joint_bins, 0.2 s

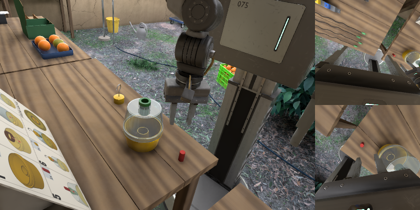R joints 108 2 -110 109 -66 12 148, 440 -25 970, 0 0 -100, 73 -68 0, 38. L joints 134 26 -130 88 -75 39 143, 561 295 1159, 0 0 -100, 0 -100 0, 110. Torso joints 745. Base. Camera 864 226 1340, -65 -52 -56, -67 74 9

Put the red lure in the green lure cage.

114 117 122 118 131 117 129 89 128 128 128 128 128 128 128 255 128 128 128 128
